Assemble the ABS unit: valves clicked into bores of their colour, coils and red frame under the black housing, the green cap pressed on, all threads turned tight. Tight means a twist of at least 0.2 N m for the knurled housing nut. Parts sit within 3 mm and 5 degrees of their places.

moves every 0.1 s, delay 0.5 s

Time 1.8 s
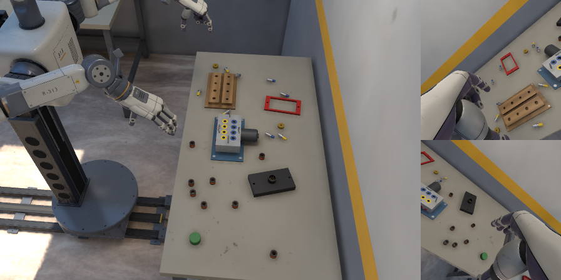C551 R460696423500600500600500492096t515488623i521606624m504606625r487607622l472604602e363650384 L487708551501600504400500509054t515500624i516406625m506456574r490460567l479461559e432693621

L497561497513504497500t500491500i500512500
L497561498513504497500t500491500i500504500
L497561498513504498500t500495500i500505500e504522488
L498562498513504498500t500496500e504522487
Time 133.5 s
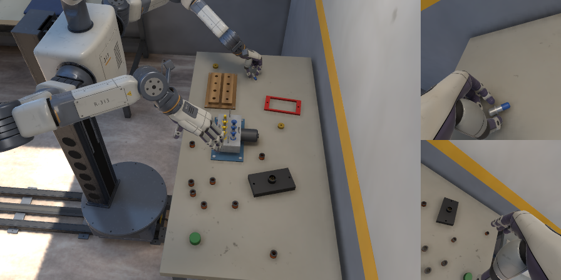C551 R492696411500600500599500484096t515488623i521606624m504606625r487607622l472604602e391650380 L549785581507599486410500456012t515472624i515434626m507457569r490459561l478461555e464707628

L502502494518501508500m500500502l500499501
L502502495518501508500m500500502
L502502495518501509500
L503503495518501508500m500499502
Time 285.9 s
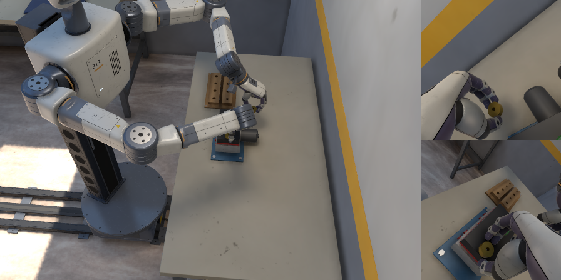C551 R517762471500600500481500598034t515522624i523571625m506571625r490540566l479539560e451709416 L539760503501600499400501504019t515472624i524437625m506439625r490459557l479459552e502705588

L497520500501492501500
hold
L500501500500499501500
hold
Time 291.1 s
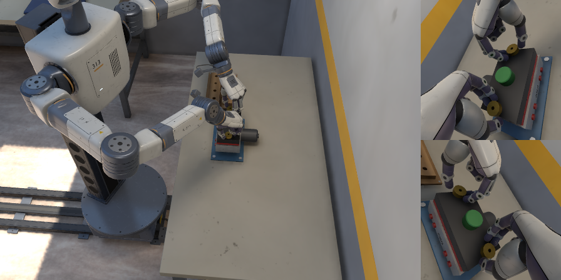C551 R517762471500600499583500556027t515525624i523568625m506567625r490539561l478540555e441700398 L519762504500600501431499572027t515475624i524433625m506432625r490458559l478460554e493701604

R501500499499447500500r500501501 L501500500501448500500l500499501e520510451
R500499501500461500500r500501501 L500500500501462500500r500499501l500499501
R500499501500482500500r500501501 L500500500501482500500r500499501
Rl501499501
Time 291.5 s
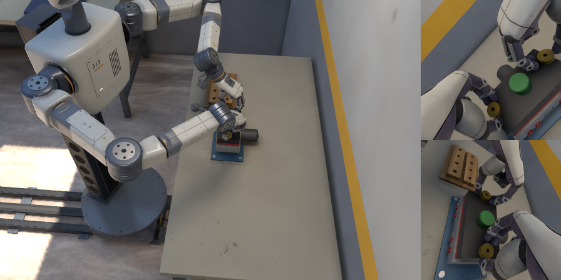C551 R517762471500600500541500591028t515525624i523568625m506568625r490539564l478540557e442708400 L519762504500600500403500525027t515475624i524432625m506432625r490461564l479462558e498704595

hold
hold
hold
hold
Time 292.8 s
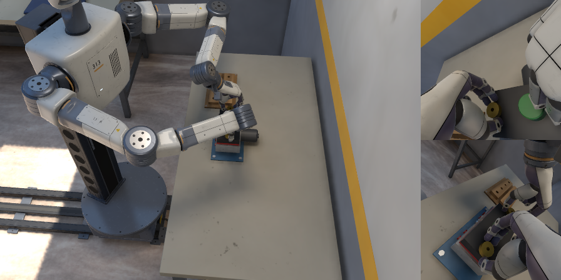C551 R517762470500600500483500599028t515525624i523568625m506568625r490540566l479539560e451712416 L519763503500600500406500467028t515475624i524432625m506432625r490460566l478461559e506708577

R499499501501544499500t505530488i498487495m499488494r500500497 L501499502499545500500t498496499r500500501
R500499502501542500500t505528489l501500497 L501499501499542500500t498496499i500502500
R500499503501541500500i498486496m500489496r500500497 L501499501499541500500t499490497i499505499m500505498r500500498l501500499e483491528
R500499503501541500500t506526490r500500497l501501497e499490496 L501500502499541500500t499484495i499507498m500508497r500500497l501500497e486486520
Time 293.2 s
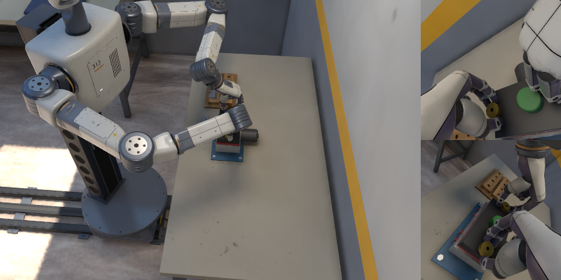C551 R517763470500600499507501600021t514528625i524565625m506564625r490540566l479539560e447713410 L520763503500600500401500490022t515473625i524436626m506436626r490460566l478461559e504707583

R500499503500541499500t506525491i498487496m500492497 L501500502499542500500t499483495i499507498
R501499503500541499500t507521493i498490497m500493497r500500497l500500498 L502499502499541500500t499485496r500500497
R501499504500540499500t506516495i499493498m500495498l500500498 L502499501499540500500t499487496r500500497l500500498
R501499504500540500500t506513496i499495498m500497499r500501497l500500498 L502499501499539500500t499488497i499506498m499507498l500500498
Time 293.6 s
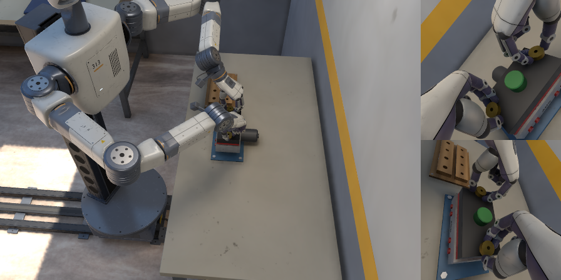C551 R517763470500600499563501577016t513531623i523564625m505561623r490540563l479539558e440709399 L519763503499600501413499550020t517472625i524437625m506436625r490460567l478461559e496703598

R502499504500541500500t506510498i499496499m500499500l500501498 L502499501499540500500t498490497i499505498m499506498r500500497l500499498
R502499504500542500500t506509498i499497499m500499500l500501498e518502527 L503499501499542500500t498491498i499504499r500500497l501499498
R502499503499544500500t506511498i499496499r499501499e521501534 L503499501499545501500t498492498m500504498l500499498e512516481
R503499503499550500500t506513497m500498499l500501499 L502499500500551501500r500499497l500499498
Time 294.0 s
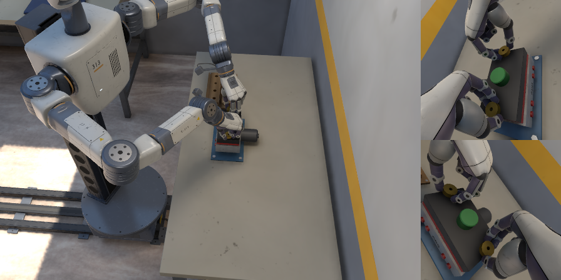C551 R517763469500600500595500532016t512531624i524563625m506561624r490540560l479540555e441706398 L519763503500600501453499588018t517470624i524438625m507437625r490460563l479461556e492699604

R503499503499550500500i500495499m500497499r500501499 L502499500499550501500t497493498
R503499503499533500500t506512497i500496499r500501499l500501499 L502499500499533500500t497494499i499504499l500499499
Rm500498499 Lm500504499r499498499
Rt507511497i499497499r500501499 Lt497495499r499498500
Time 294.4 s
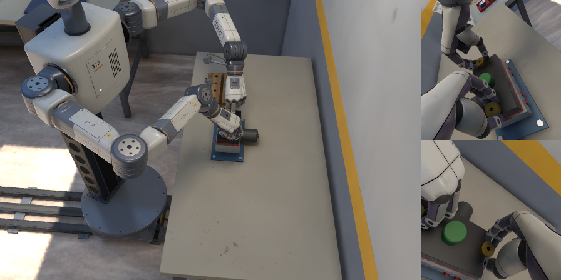C551 R516763470500600501597500477019t513529624i523564625m506562624r490541558l479540552e446708406 L519763503501600501506499600018t518471624i524438625m506437625r490460560l479460554e494700602

Lt497495498i500503499m500503499l500501501
Rt506509498i500497499 Lt497496499i500502499r500500501
R503499501500495500500t502504500i500499500m500499500 L502499500500494501500t499498500i500501500m500501500
R503499501500487500500t500499500i501500500m500501500e496495489 L502499500500486501500t500501500i499500500m500499500r500500499l500499499
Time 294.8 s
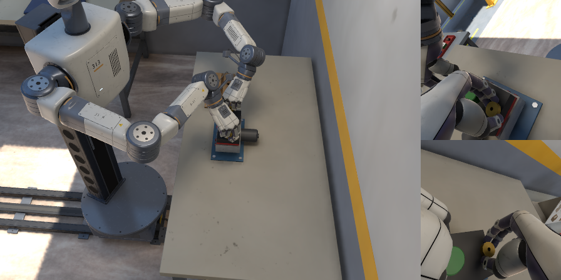C551 R516763470500600500567500426019t512529624i523563625m506562625r490542556l478541551e453711420 L519763503500600500562500579019t518471624i524437626m506436625r490459557l478459552e500705592

R503499501500472500500t500498500i500503500m500503500 L502500500500472500500t500502500i500497500m500497500r500500499
R502500501500458500500t500497500i500504500m500504500e485492467 L501500500501458499500t500504500i500496500m500496500
R500500500500451500500i500503500 L500500500500452500500t500504500m500497500
R499500499500453500500i500501500e480493465 L500499500499454500500i499499500
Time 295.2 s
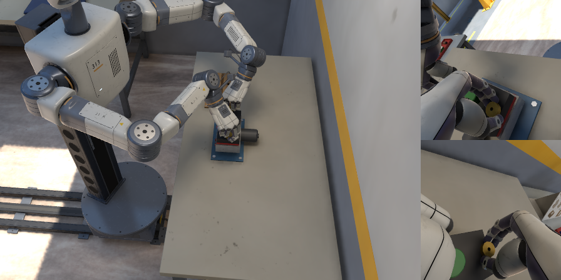C551 R516763470500600500566500425019t513529624i523564625m506562624r490543556l478542551e453711420 L519763503500600500563500578019t517471625i524437625m506436625r490458557l478459552e500706591

R499500499500457500500 L499500500499457500500t500501500r500500501l501501501
R500500499500459500500 L499500500500459500500t499500500r500500503l500500501
R500500500500460500500e488488482 L499501500500460500500t499499500r500501504l500501503
R501500499500460500500t501500499r500500503l500499501 L501500500500460500500t498499500l501502506
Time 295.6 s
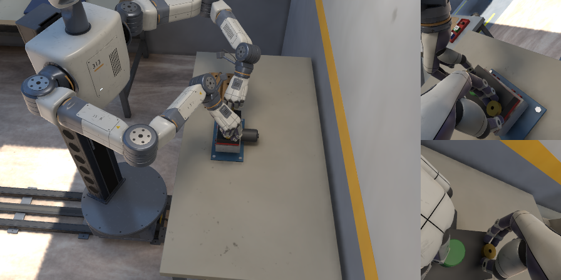C551 R517763471500600500587500451025t513526625i523566625m506565625r490543556l478542551e450709413 L520763504500600501533499594025t517473625i524433626m506433626r490458557l478458551e497704598

R501500499501460500500t502501499i500501500m500501500r500499504l501498505 L501500500500460500500r500502504l501502505
R501500499501460500500r500498507l500498504 L501500499500460500500r500502504l500500503
R501500499501459500500t501501500 L501500499500459500500l500500502
R501500499500458500500r500498503l500500502 L500500499500458500500r500500502
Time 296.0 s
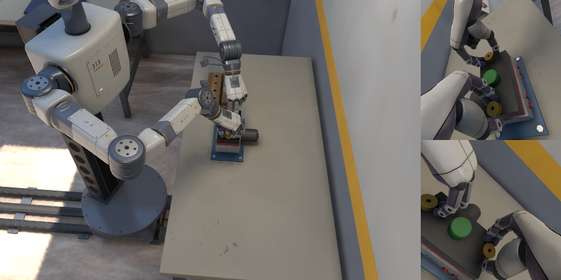C551 R517763471500600500599500510027t513525625i524567625m506567625r490543556l478542551e443707401 L519763504500600501473499596029t517476625i523432626m506431626r490458558l478459552e492702605

R501500500500457500500r500500502 L501500499500456499500e519509468
R500500501500455500500r500500502l501500503e515519525 L500501500501455500500r500499501
R500501500500450500500 L500501500501450500500l501500501
R500501500500448500500 L500501500501448500500r500500501e519513450
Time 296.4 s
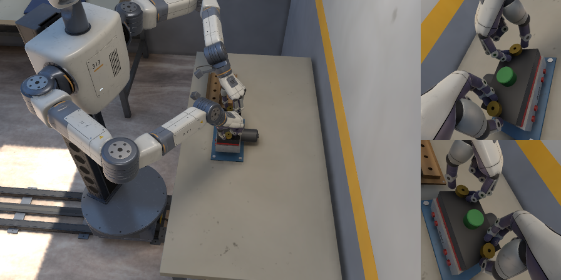C551 R517763471500600500579500561028t514525624i524568625m506568625r490541560l478540554e440705398 L519763504500600500427499568028t515475625i523432626m506431626r490460563l478460558e493704603

R501499501500463500500r500500501l500500501 L500500500501464500500
R500499501l500500501 L500500500501484500500
hold
R499499499499500500500l500500501 Lt500499499
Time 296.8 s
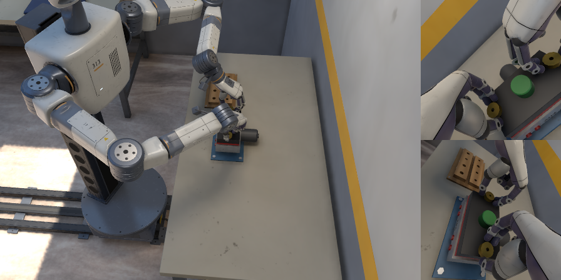C551 R517762470500600500532500595028t515525624i524568625m506568625r490540564l478540557e444711403 L520762503500600499401500516028t515475625i523432626m506431626r490460565l478461559e500708591

R500500499 L500500500
hold
R501501500500504500500t500504500i500496500m500496500 L501501500500504501500t500496499i500503499m500503499
R500500500500512500500 L500500500500512501500t501483496i499510498m500509497r500499498l500500498
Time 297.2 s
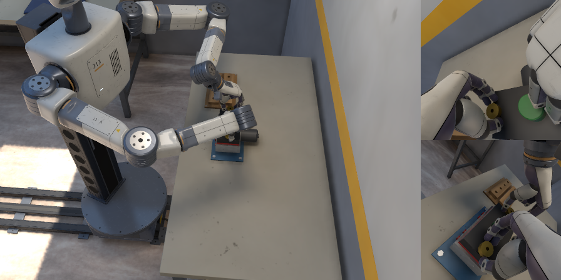C551 R517763471500600501483499599027t515525624i524568625m506568625r490540565l479539558e451712416 L520763503500600499405500467028t515475625i523432626m506431626r490460566l479461560e505711578

R500500499500525500500t500504500i500496500m500496500 L500500500500525500500t503470490i498516495m499515494r500500497
R499500500500539500500t501503499i500500499m501500500e480499465 L500499501500539500500t505461483i498518493m499517492r500500497l500500497
R500500501500547500500t503517495i499493498m500494498r500500498l501500498 L501499501500547500500t504463483r500500497e482487546
R500500501501547500500t504529488i498487495m499489494r500500497 L501499502500547499500i498516494m500516493r500500497l501499498
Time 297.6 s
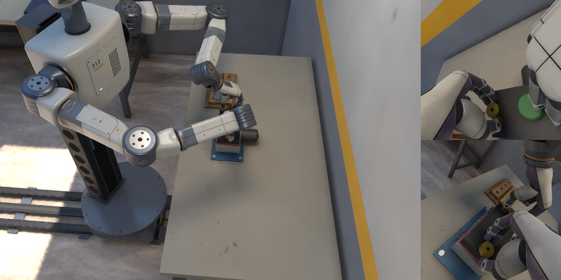C551 R517763470500600500483500599027t515525624i524568625m506568625r490540566l478539559e451712416 L520763503500600500406500467028t515474624i523432626m506431626r490460566l479461560e505711578

R500499502501543499500t505533485i498484494m499486493l501500497 L502499501499544499500t501468486i498515495m500514494r500500497l501499498
R500499502501541499500t506533486i498483494m499487494r500500497 L502499501499542500500t500472489i498513496m499512496r500500497l501499498
R500499503500541499500t507531487m500488495r500500497l500500498e497488493 L502499501499542500500t499477492i499510497m499509497l500500498e485486524
R500499503500541500500t507529488i497485495l500500498 L502500501499541500500t497483495i499507498m500507498r500499497l500500498
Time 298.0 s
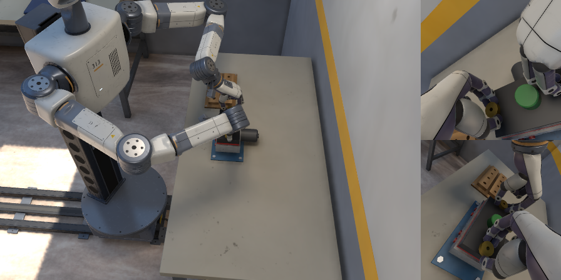C551 R517763470500600499514501599021t514528624i524565625m506564625r490540566l478539559e446713408 L519763503499600500400499497017t517470624i523438624m506437624r490460563l479460558e502709586

R501499503500541500500t508525491i497488497m501493498r500500497l500500498 L502500501499541500500t497488496i500505498m500504498l500500498
R501499503500540499500t508520493i497491497m500495498l500501498 L502500501499540500500t496491497i500503499m500502499l500499498
R502499504500540499500t508516495i498493498m500497499r500501497l500501498 L502500501499540500500t497494498i500501499m500501499r499499499
R502499504500540500500t507511497i498495498m500499499l500501498 L502500501499540500500t497492498i499503499m500503499l500499499
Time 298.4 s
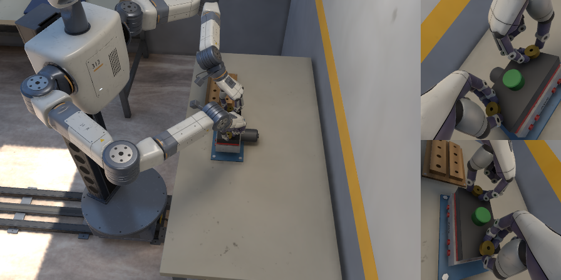C551 R517763470500600500569500573016t512532623i524563624m505561623r490540562l479540556e440707398 L519763503499600501417499556017t518469624i523438625m506437624r490460560l479460555e495705600

R502499504500541500500t507509498i498496499m501501500l500501498e518501526 L503500500499541500500t498486496i499506498m500507497r500498499
R503499504500542500500t507508498r499501499e519501530 L503500500499543500500t499478493i498510497m500510496e511511483
R503499503499547500500t507511498i499495499m501499500l500501499e521504537 L502499500499548500500t500477492i498511497m500511496
R503500502499553500500t507517495i499493498m500495499r499501499 L502500500499553501500t499477492i498511497
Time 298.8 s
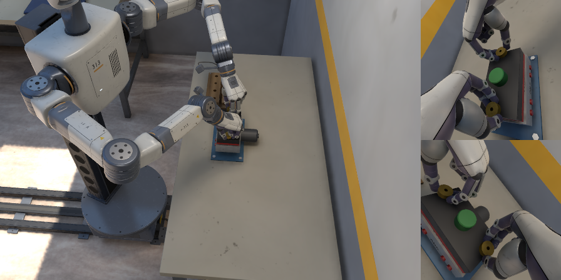C551 R517763469500600500597500525016t512531623i525563625m506560624r491540559l479540554e441706399 L519763503500600501459499591018t516470624i524438625m506436625r490459557l479459552e492701605

R503499502499542500500t506520494i499492498m500494498r500502499 L502499499499542501500t499479493m499511496
R503499502499522500500t507519494i499493498m500496498 L502499499499522501500t499481493i499510497
Rt507517495i500494498 L502499499500506500500t498483494i499509497m499509497
Rt507516495 Lt498485496i499507498m500507498
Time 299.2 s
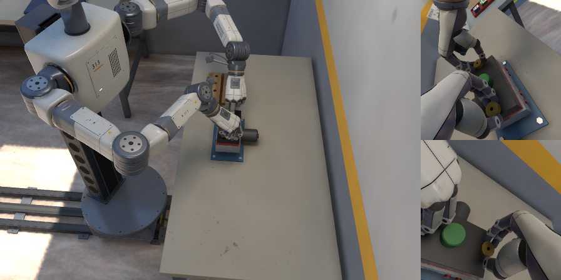C551 R516763470500600501595500470019t513529624i523564625m506563624r490541557l478541552e447707407 L519763504500600501514499599018t516470624i524437625m506436624r490457556l478458551e495703601

Rm500497499 Lt498487496i498506498
R503499502500497500500t505510497i499496499m500498499 L502500499500498500500t499492498i499504499m500505498
R503499502500490500500t501502500i500499500m500499500e498495493 L502500499500491500500t500498499i500501499m500501499
R503499501500480500500t500498500i500501500m500501500 L502500500500480500500t500501500i501499500m500499500
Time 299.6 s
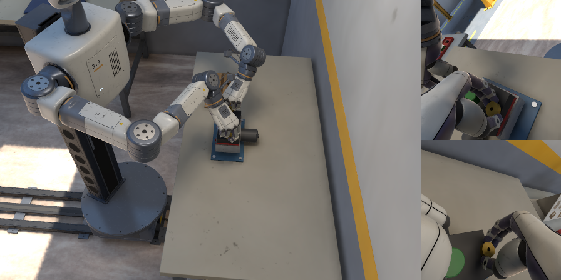C551 R516763470500600500566500425018t513529624i523563625m506562624r490543556l478542551e453710420 L519763504500600500562500578017t516469624i524438625m506436625r490457556l478458551e500707592

R503500501500465500500t500497500i500503500m500503500 L502500500500464500500t500503500i500496500m500496500
R502500501500454500500e482493464 L501500500500453500500
R500500500500452500500 L500500500499452500500
R499499499500455500500 L499499500499456500500m499500500
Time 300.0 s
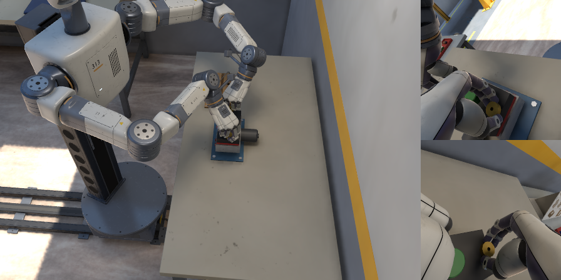C551 R516763470500600500567500425018t513529624i523563625m506562624r490543556l478542551e453710420 L519763504500600500562500578018t516470624i524437625m507436625r490457556l478458551e500707591

R499500499500458500500e484496476 L499500500500459500500
R501500499500458500500e486490479 L500500499500459500500r500501502l500502502
R501501499500459500500e490488485 L500500499500459500500t499501500i500499500l501502503
R501501499500459500500 L500501500500459500500m501500500r500502506l500501502
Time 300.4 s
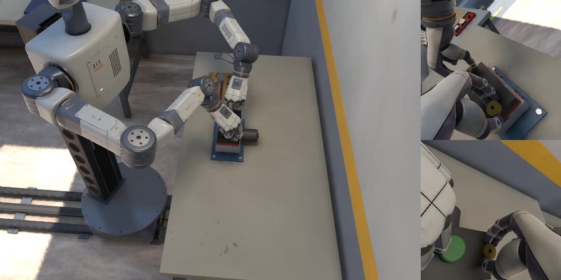C551 R517763471500600500591500459025t513525624i523566625m506565624r490543556l478542551e449708410 L520763504500600501524499597025t516473624i525433625m507433625r490457556l478458551e496705599

R501500499500460500500 L500500500500459499500r500501504l500501505
R501499499500461500500 L501500500500460499500
R501500499500460500500 L501500499500459500500r500500502
R501500500501458500500 L501500499500458500500l501500502
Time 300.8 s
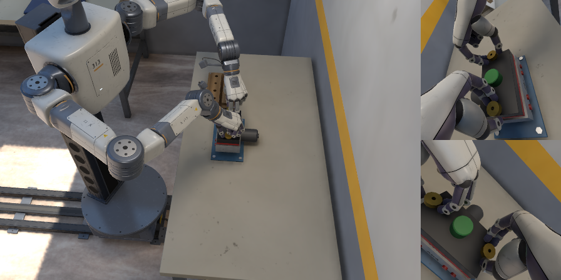C551 R517763471500600500598500518026t513525624i523566625m506566624r490543556l478542551e442705400 L519763503500600501467499594026t516473624i524433625m506432625r490457557l478459552e492703605

R501500500501457500500t501500500i500501500m500501500r500498503l501498502e511525520 L500501500500457500500r500500502
R501500500500453500500l501498503 L501500500501453500500r500500502l501500502
R500501500499446500500r500498503 L501501500501447501500l500500501
R500500500500454500500 L500501500501454500500r500500502
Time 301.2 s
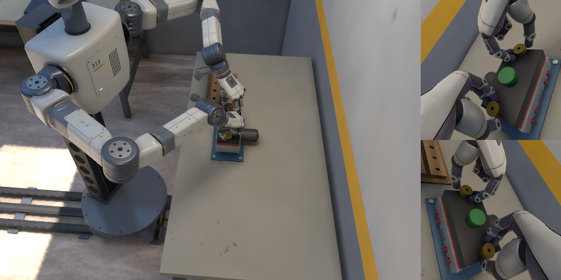C551 R517763470500600499575501567026t513525624i523566625m506566624r490543556l478542551e441704398 L519763504500600500422500562027t515474624i524432625m507432625r490459562l478461557e494705602

R500500501500474501500m500501500r500500503l500500503 L500501500502474500500r500501501
Rt501500500m500501501r500500504l500499504
R499499500499499500500m500501501
Rl500499502
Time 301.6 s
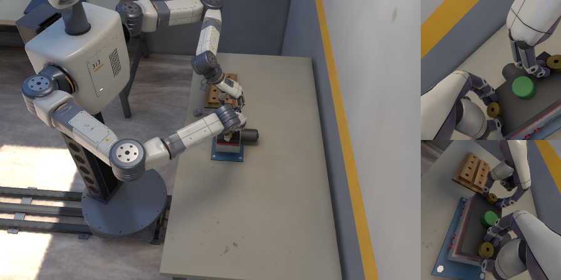C551 R517763470500600500525500597026t514525624i523567625m506566624r490541558l479540553e444713405 L520763503500600499400500508027t515475624i524432625m507432625r490459564l479461559e500710590

Rr500500502l500500502
Ri500501500r500500502
R501500500500504500500t500504500i500496500m500495500r500499502 L500500500500504500500t500495500i500504500m500504500e500495504
R500500500500512500500i500496500 L500500500500512500500
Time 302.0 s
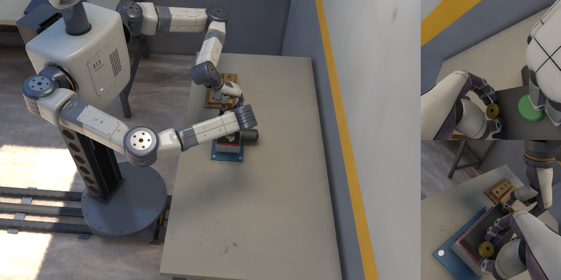C551 R517763471500600500483500599027t514525624i523567625m506567624r490541562l479540556e451713416 L520763503500600500406500467028t515475624i524432625m507432625r491460566l479461560e504715578

R499500499500525500500t500504500r500500501 L500500500500524500500t500499500i500502500m500501500
R499501499500539500500t501503499i500500499m500499499e479500464 L500500501500539500500t501491497i499502499m499502498l500500499
R500500500500548499500t503515496i499494498m499494497r500501498l501500498 L500500501500548500500t501480494i498507498m499507497r500500497l500500497
R500500501500547499500t504526490i498488496m499488494r500500497 L500499502499548500500t502470489i498512496m499512495l501500497
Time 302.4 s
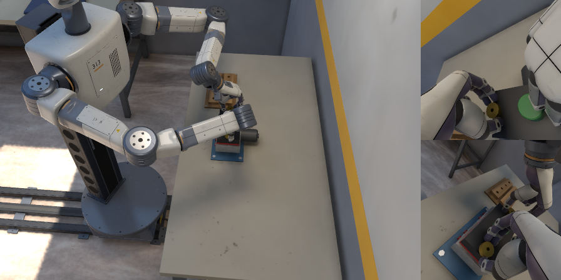C551 R517763470500600500483500599027t515525624i523567625m506568625r490541565l478539559e451713416 L520763503500600500406500467027t515475624i524432625m507432625r491460566l479461560e504715578

R500499502501544499500t505533486i498483495m499485493l501501497 L502499502499545500500t502464483i498515494m499515493r500500497e480486538
R500499502501543500500r500500497 L502499502499543500500t502466484r500500497l501499498
R500499502501542500500r500500497l501500498e496490493 L502499501499543500500t501468486i498515495m500516494l501500498e486484523
R500499503500543500500t506527490i498486496m500489496r500500497l500500498 L502499501499543500500t499471488i498514496m501514495r500500497l500500498
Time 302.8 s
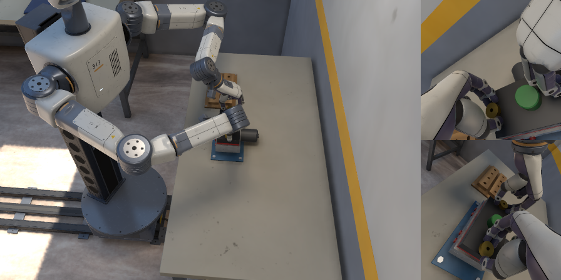C551 R517763470500600500515501599021t514528624i523565625m506563625r490540566l478539559e446713408 L519763503500600501400500497022t516473624i524436625m506435625r491460566l479461559e502712586

R501499503500542499500t506522492i498490497m500491497r500500497l500500498 L503499501499542500500t498474489i498512496m500513495r499500497l500500498
R501499503500542499500t506518495i498492498m500493498l500500498 L502499501499542500500t498478492i499509497m500510496l500500498
R501500503500541499500t506512497i499495498m500496498r500501497l500501498 L503499501499541500500t497485495i499506498m500506497r500499498l500499498
R502500503500542500500t505508498i499497499m500498499l500501498 L503500501499542500500t496490497i500503499m500504498r500499498l500499498
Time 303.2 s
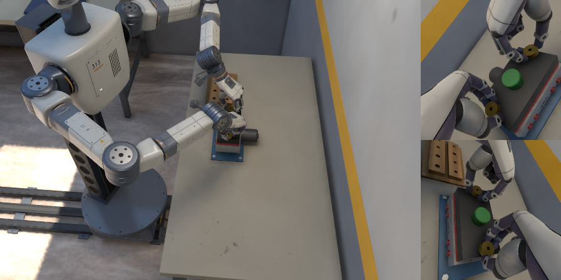C551 R517763470500600500570501572016t513531623i524563625m506561624r490540563l479540556e440708398 L519763503499600501417499556016t519468623i523438624m505437624r491460562l479461556e495707600

R502500503500543500500t505506498i499498499m500499499l500501498e518503527 L503499500499543500500t495493498i499502499m500503499
R502500503499545500500t505506499i499499500m501500500r499501499l500501499 L502499500499546500500i499503499m500504499r500499499l500499499
R502500503499550500500t505510498i500497499m500498499 L503500500499551501500t497488497i499506499m500507498r500498499
R502500503499551500500t506516496i500494498m500495498r499501499e522507546 L502499500499551501500t498483495i499508498m500509497
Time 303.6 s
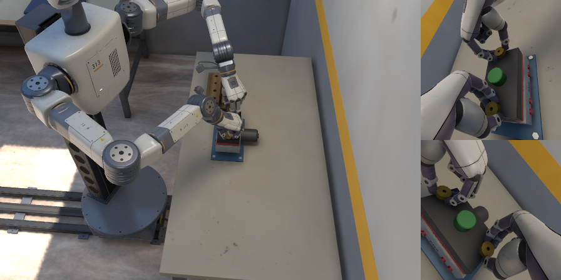C551 R517763470500600500598500522017t512530624i524563625m506561625r490540559l479540554e441708399 L519763503500600502462498592017t519469624i523438625m506437624r490460559l479460553e492703605

R502499502499535500500t506519495i499493498m500493498 L502499499499534501500t499481494i499509498m499511496
Rm500494498r500501499 L502499499499515500500i499509497r499499499
Rt507518495 Lt498484495i499508498m500510497
Rt507516495 Lt498486496i499506498m500508497
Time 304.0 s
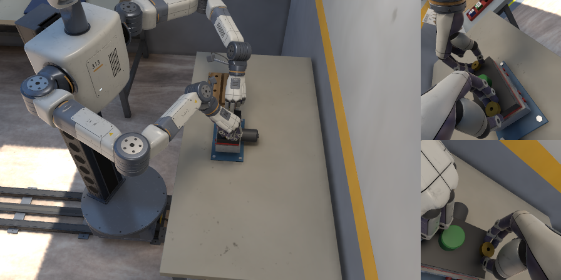C551 R517763470500600501593500464019t513528624i523563625m506562625r490541557l478541552e447710408 L519763504500600501520499598019t517470624i523436625m506436625r490459557l479459552e495704600

Rt506513496i500495498m500495498 Lt498488497i499505499m500507498
R503500501500495501500t503506498i500497499m500498499 L502500499500495500500t499494498i499502499m500503498
R503500501500488501500t499500500i500501500m500501500 L502500499500487500500t500499500i500499500m499500500
R503500501500474500500t500498500i500503500m500503500 L502500499500474500500t500502500i500498500m500498500
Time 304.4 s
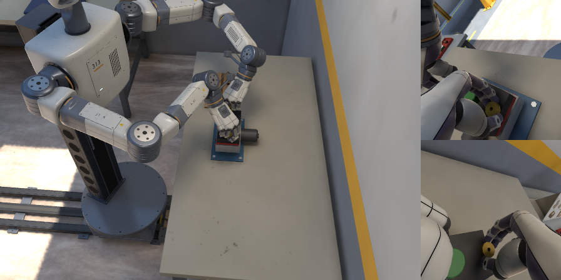C551 R516763470500600500566500425018t513529624i523563625m506562625r490542556l478542551e453712420 L519763504500600500563500578017t517469624i524437625m506437625r490458556l478459551e500707591

R502500501500459500500t500497500i500504500m500504500e485493467 L502500500500459500500t500503500i500496500m500497500
R500500500500452500500 L501500500500452500500m500497500
R499499499500454500500i500501500 L500499500500454500500
R500500499500456500500e482493471 L499500500500457500500
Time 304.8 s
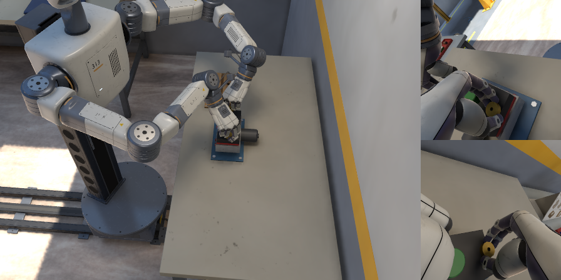C551 R516763470500600500568500426019t513529624i523563625m506562625r490543556l478542551e452712420 L519763504500600500562500579018t517470625i524437625m506436625r490457556l478459551e500707592

R501500499500458500500 L499500500500459500500t499501500r500501502l500501503
R500501500500459500500e488489482 L500500500499459500500r500502506
R500500500500459500500 L500500499499459500500i500499500r500501504l501503504
R501500499500459500500t500501500m500502500r500499502l500499501 L500500499500459500500t499500500r500501507l501501505
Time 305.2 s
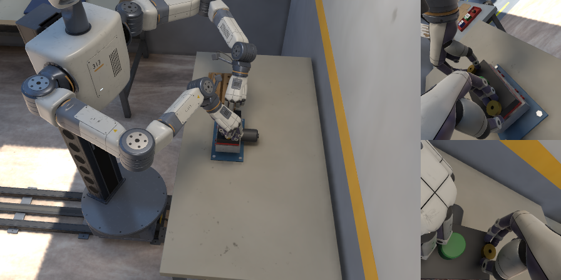C551 R517763471500600500594500465026t513525624i523567625m506566625r490543556l478542551e448710409 L520763504500600501518499598025t517473625i524433625m506433625r490457556l478459551e495705601

R501500498500459500500t501501500i500501500r500497503 L501500499500458499500t499500500
R501500499500459500500r500498503l500499502 L501500500500458499500r500501505
R501500500501458500500 L501500500500458500500r500500502l500500502
R501500501501457501500r500501503 L500500500500457500500
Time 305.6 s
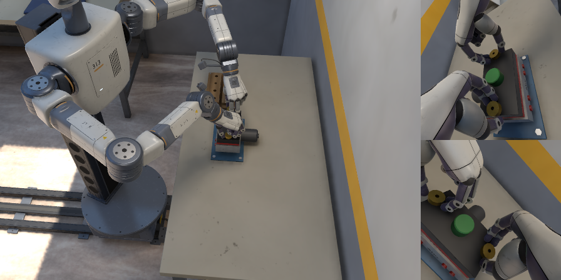C551 R517763471500600500597500523027t513525624i523567625m506566625r490543556l478542551e442707400 L519763504500600501461499592026t516474624i524433625m506432625r490459558l478460553e491703605

R501500500500455500500t501500500r500501503l500500502 L501500499501455500500
R501501500499450500500r500501503 L500501499501450501500e522511452
R500501500500448500500r500500502 L501501500501448501500
R500500501501463500500r500500502l501500502 L500500500501463500500
